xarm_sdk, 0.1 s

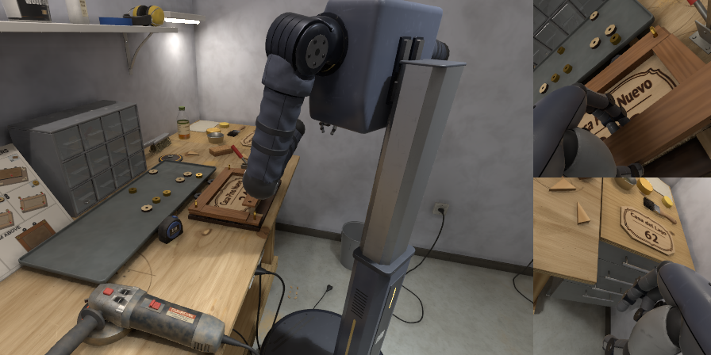R 452 -431 162, 0 0 -100, 98 20 0, 18, tips 15 24 125, 15 69 126, 6 44 74, -9 40 66, -21 39 60. L 375 37 95, 0 0 -100, -82 -57 0, 38, tips 15 -19 124, 24 -72 125, 6 -72 125, -10 -42 56, -22 -42 51. Base. Camera -380 701 586, 66 -60 -45, -66 -75 4
right.set_servo_cartesian([452.1, -430.7, 162.5, 180.0, 0.2, 101.6])
right.set_gripper_position(155)
right.move_thumb(15.2, 24.1, 124.5)
right.move_index(15.4, 69.5, 125.6)
right.move_middle(5.9, 43.8, 74.3)
right.move_ring(-9.5, 39.7, 65.6)
right.move_little(-21.3, 38.9, 59.9)
left.set_servo_cartesian([374.6, 36.6, 95.3, 180.0, 0.2, -55.0])
left.set_gripper_position(337)
left.move_thumb(14.9, -18.8, 124.4)
left.move_index(23.7, -71.8, 125.1)
left.move_middle(6.0, -72.0, 125.3)
left.move_ring(-10.0, -42.0, 56.2)
left.move_little(-21.7, -41.7, 51.3)
base.move(0.0, 0.0, 0.0)

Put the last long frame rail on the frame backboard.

right.set_servo_cartesian([452.0, -430.5, 162.4, 180.0, 0.2, 101.7])
right.set_gripper_position(156)
right.move_thumb(15.0, 24.5, 124.6)
right.move_index(15.0, 68.9, 125.6)
right.move_middle(5.9, 43.9, 74.6)
right.move_little(-20.9, 39.0, 59.1)
left.set_servo_cartesian([370.2, 37.9, 95.1, 179.9, 0.8, -55.0])
left.set_gripper_position(207)
left.move_thumb(18.0, -47.6, 116.5)
left.move_index(21.8, -57.5, 122.2)
left.move_middle(5.6, -57.4, 120.1)
left.move_ring(-10.5, -41.5, 56.7)
left.move_little(-21.3, -41.7, 51.2)
